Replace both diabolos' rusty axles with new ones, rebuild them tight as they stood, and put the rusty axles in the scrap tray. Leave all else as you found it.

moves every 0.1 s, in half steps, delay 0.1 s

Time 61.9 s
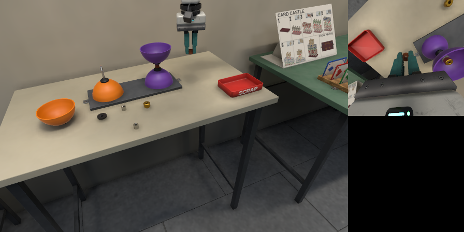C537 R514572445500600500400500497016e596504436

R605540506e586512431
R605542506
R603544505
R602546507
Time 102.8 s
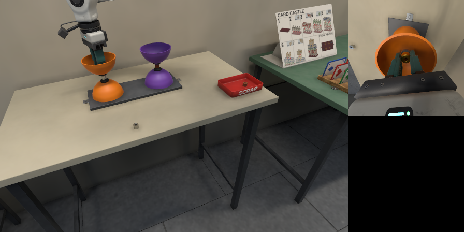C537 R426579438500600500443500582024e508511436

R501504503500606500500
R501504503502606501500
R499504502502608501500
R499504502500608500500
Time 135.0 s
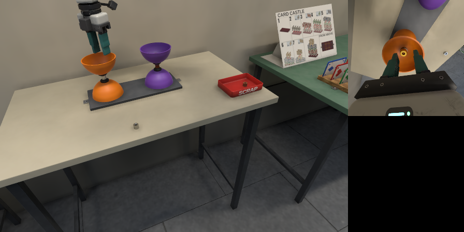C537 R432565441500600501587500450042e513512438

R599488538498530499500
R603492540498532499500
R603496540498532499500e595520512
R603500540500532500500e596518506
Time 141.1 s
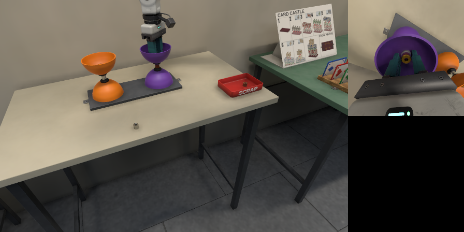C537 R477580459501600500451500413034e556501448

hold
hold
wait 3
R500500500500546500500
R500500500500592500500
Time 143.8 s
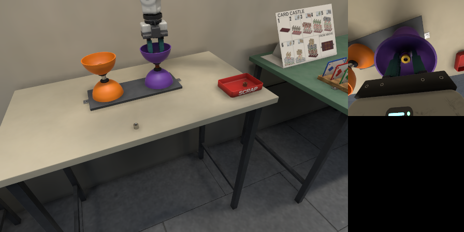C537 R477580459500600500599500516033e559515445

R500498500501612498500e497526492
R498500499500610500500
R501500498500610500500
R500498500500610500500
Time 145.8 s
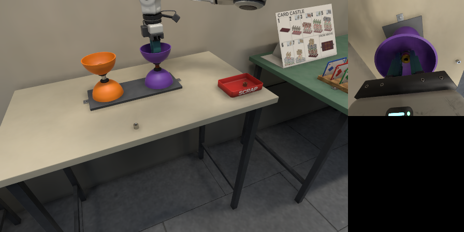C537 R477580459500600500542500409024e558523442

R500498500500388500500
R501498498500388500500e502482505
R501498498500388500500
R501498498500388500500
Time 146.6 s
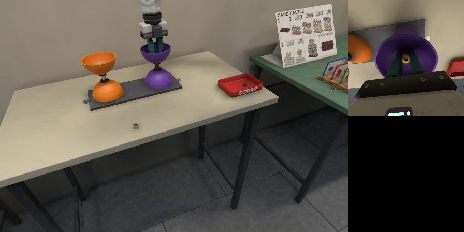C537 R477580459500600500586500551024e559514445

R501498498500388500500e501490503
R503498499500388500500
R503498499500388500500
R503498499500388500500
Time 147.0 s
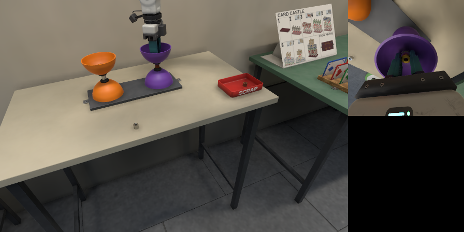C537 R477580459500600500520500598024e558510446

R503498499500388500500
R503498499500388500500
R502498501500388500500
R502498501500388500500
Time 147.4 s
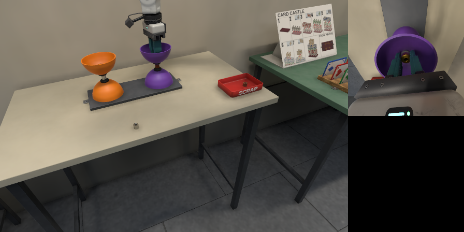C537 R477580459500600500441500581024e558506447

R502498501500388500500e499492502
R502498501500388500500
R502498501500388500500
R502498501500388500500
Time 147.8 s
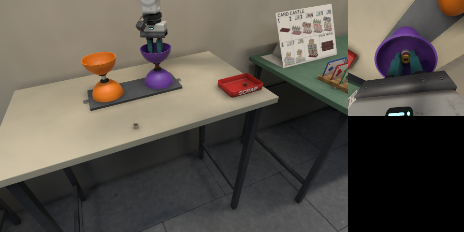C537 R477580459500600500401500511024e557504448

R502498501500388500500
R500498500500386500500
R500498500500386500500
R500498500500396500510e500498500
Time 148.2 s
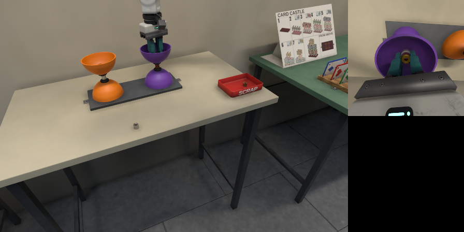C537 R477580459500600500426500433024e557501448

R500498500500434500509
hold
hold
R502500501500500500500
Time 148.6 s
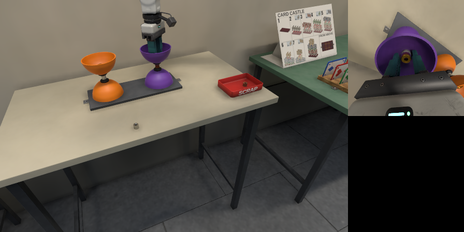C537 R477580459500600500457500410034e557501448

hold
hold
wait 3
R498500499500546500500
R498500499500592500500
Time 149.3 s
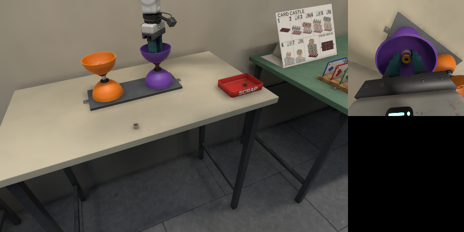C537 R477580459500600500457500410033e557501448

R501498498500610500500
R503498499500612500500
R500500500500614500500e503516497
R498500499500612500500
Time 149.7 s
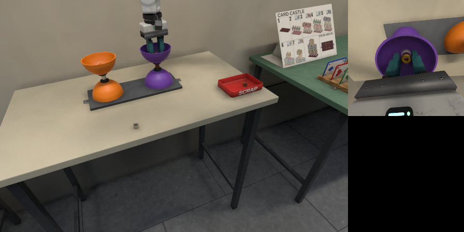C537 R478580459500600500407500463033e557502448

R500498500500612500500
R500498500500612500500
R500500500500612500500
R500500500500612500500
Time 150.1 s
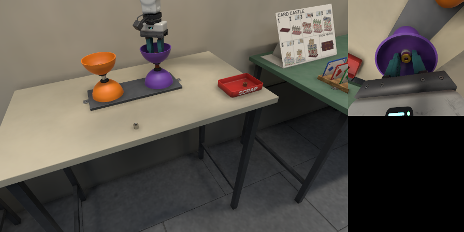C537 R477580459500600500410500544033e557505448

R500498500500612500500e506516496
R501498498500612500500
R501500498500612500500
R500500500500612500500
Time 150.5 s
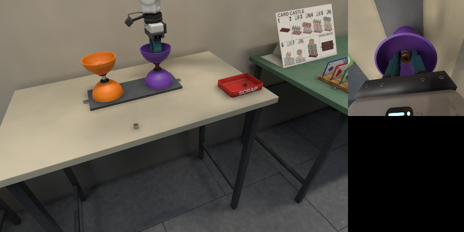C537 R477580459500600500472500596033e558508447

R500500500500612500500
R500500500501612498500e500518496
R500500500501612498500
R500498500500612500500
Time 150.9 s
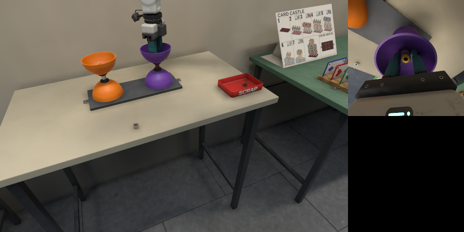C537 R477580459500600500552500585033e558511446

R500498500500612500500
R501500498500612500500
R500500500500612500500e499524493
R500500500500612500500
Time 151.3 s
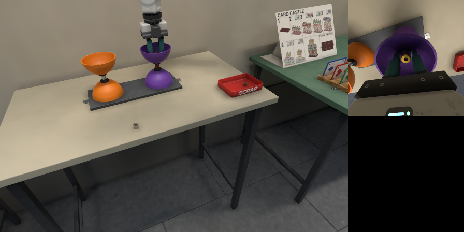C537 R477580459500600500598500519033e559514445

R500498500501612498500
R501498498500612500500
R500500500500612500500
R500500500500612500500
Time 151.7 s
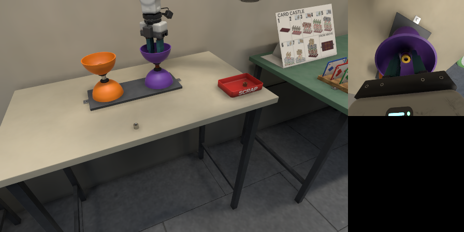C537 R477580459500600500580500440033e559519444

R498500499500612500500e494530489
R499500497500606500500
R501500498498566499500
R500498500500524500500
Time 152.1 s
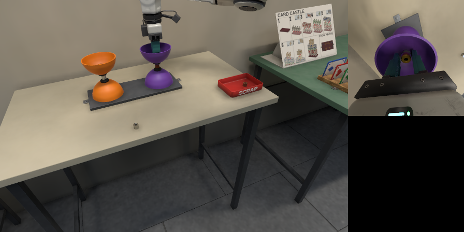C537 R477580459500600500511500401033e558525441

hold
R500500500500500500467
hold
hold
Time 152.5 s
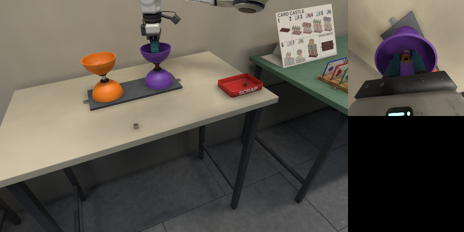C537 R477580459500600500500500400033e558525441

hold
hold
hold
R500498500500492500500
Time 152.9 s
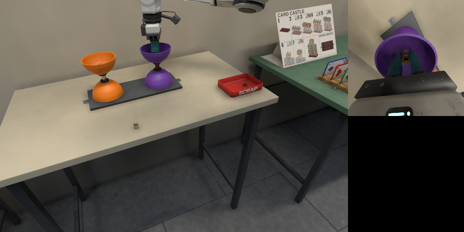C537 R477580459500600500500500400024e558525441

R500498500500454500500
R500498500500412500500
R500498500500392500500
R500498500500388500500
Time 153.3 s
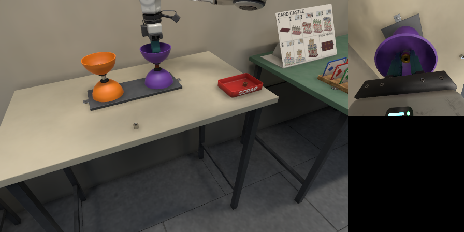C537 R477580459500600500533500406024e558523442

R500498500502388501500
R500498500502388501500
R500498500500388500500
R500498500500388500500e500486504
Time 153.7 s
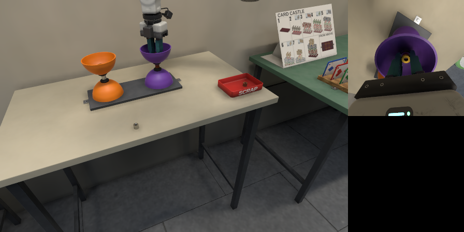C537 R477580459500600500592500461024e559517444

R500498500502388501500
R500498500502386501500
R500498500500386500500
R500498500500388500500
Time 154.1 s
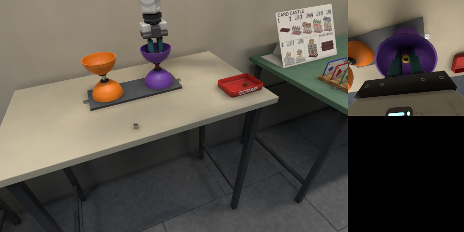C537 R477580459500600500591500542024e558513446

R501498498500388500500
R501498498500388500500
R500498500500388500500
R500498500500388500500e501488503
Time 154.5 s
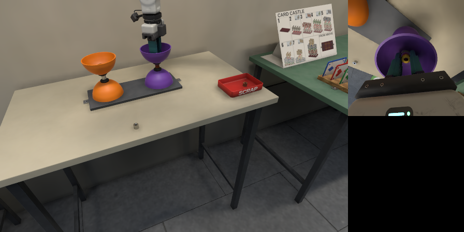C537 R477580459500600500530500595024e558509447

R500498500500388500500
R500498500500388500500
R500498500500388500500
R502498501500388500500
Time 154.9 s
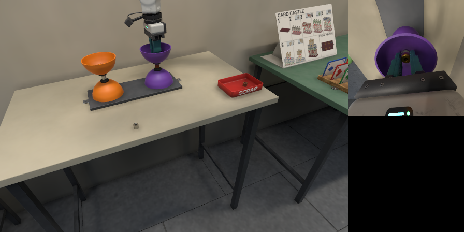C537 R477580459500600500450500586024e558506447

R502498501500388500500e502494501
R500498500500388500500
R500498500500386500500
R500498500500386500500
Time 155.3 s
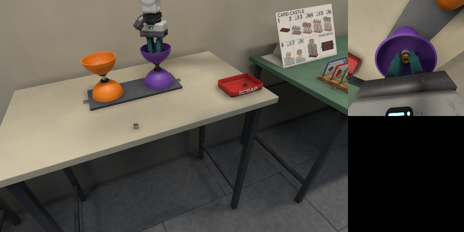C537 R477580459500600500402500521024e558504448

R500498500500388500500
R500498500500388500500
R500498500500388500500
R502498501500396500510
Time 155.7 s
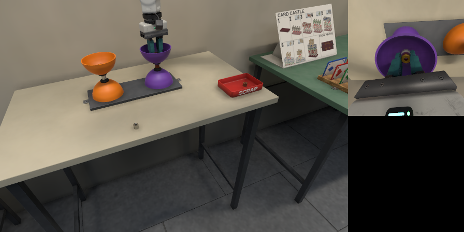C537 R477580459500600500419500441024e557501448

R502498501500434500509
hold
R500498500500496500500
hold
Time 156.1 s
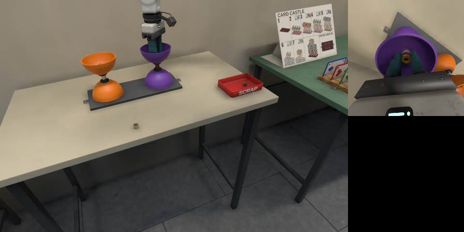C537 R477580459500600500457500410032e557500448

hold
hold
hold
R501500498500546500500e505510498
R501500498500592500500
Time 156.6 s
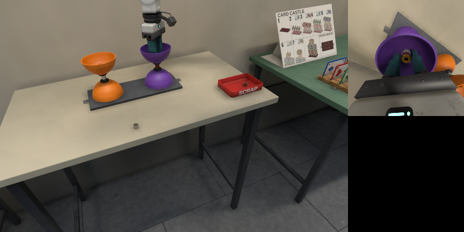C537 R477579459500600500454500411033e556500448

R500500500500612500500
R500500500500612500500
R500500500500612500500
R500498500500612500500e503514497
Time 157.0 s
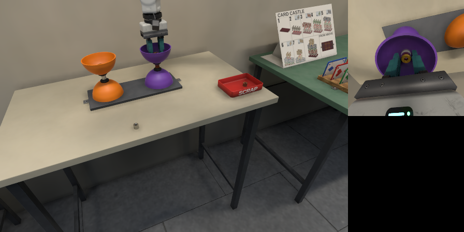C537 R477580459500600500404500472033e557502448

R500498500500612500500
R501500498500612500500
R501500498500612500500
R500500500500612500500
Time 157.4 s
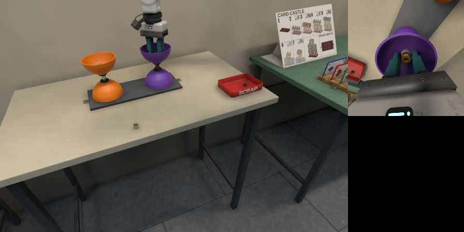C537 R477580459500600500415500553033e558504448

R500500500500612500500
R500500500500614500500e502518496
R500498500500614500500
R501500498500612500500
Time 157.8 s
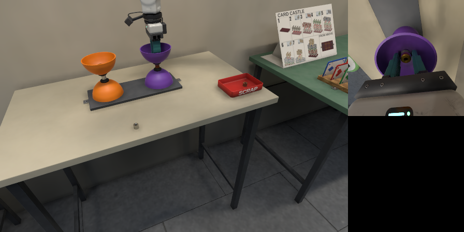C537 R477580459500600500483500598033e558507447

R500500500500612500500
R500500500500612500500
R500498500500612500500
R500498500500612500500e502522495
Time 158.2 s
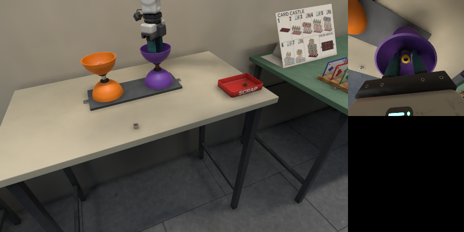C537 R477580459500600500561500579033e558510446

R500500500500612500500
R501502498500612500500
R500498500500612500500
R501500498500612500500
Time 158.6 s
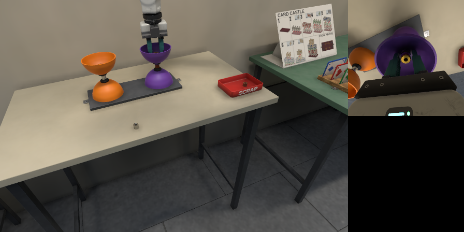C537 R477580459500600500600500508033e559514445

R500500500500612500500
R500500500500612500500
R500500500498612499500e496528489
R501498498498612499500
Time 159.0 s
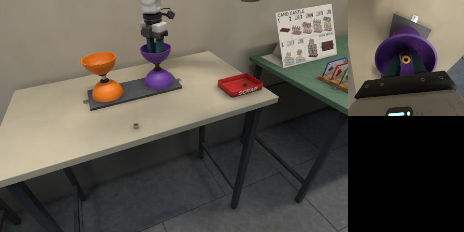C537 R477580459500600500573500432033e559518444

R499500497500612500500
R500500500500606500500
R500500500500566500500
R500500500500524500500
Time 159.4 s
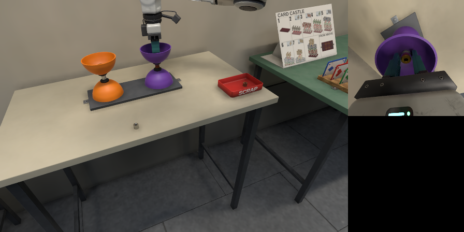C537 R477580459500600500504500400033e558524442

hold
R500498500501500498467
hold
hold
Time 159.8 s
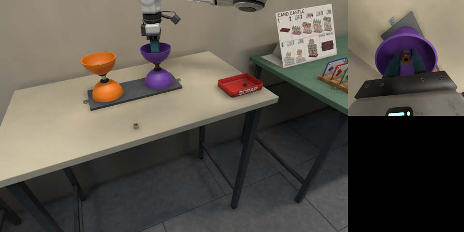C537 R477580459500600500500500400033e558524442

hold
hold
hold
hold
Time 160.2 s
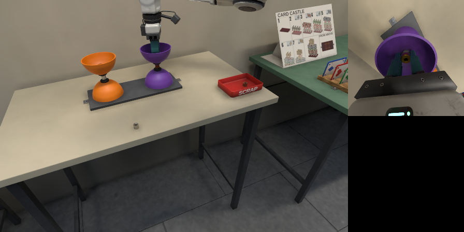C537 R477580459500600500500500400025e558524442

hold
R500500500500492500500
R500500500500454500500
R500500500500412500500
R500500500500392500500
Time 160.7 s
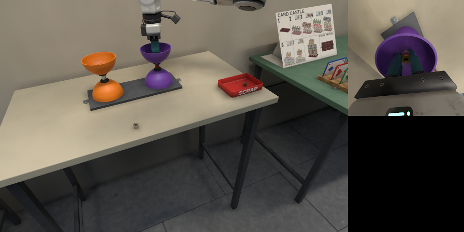C537 R477580459501600500514500401025e558523442

R500500500500388500500
R500500500500388500500
R500500500500388500500
R501500498500388500500e502486505
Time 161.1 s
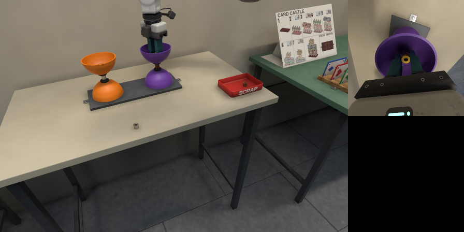C537 R477580459500600500582500442025e559518444

R501500498500388500500
R501500498500388500500
R500500500500386500500
R500500500500386500500
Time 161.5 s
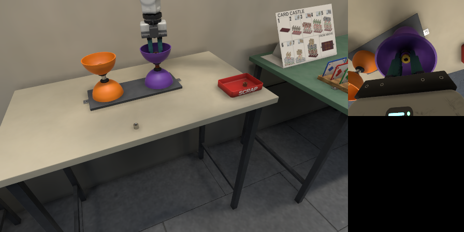C537 R477580459500600501598500521025e559514445

R500500500500388500500
R501500498500388500500
R503500499500388500500e499490502
R500500500500388500500
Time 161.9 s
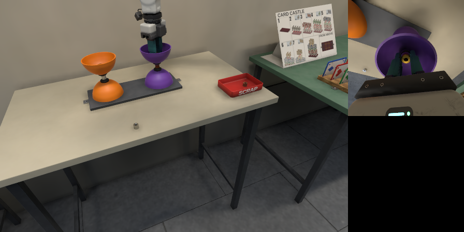C537 R477580459500600500549500587025e558509447

R500500500500388500500
R500500500500388500500
R502500501500388500500
R502500501500388500500
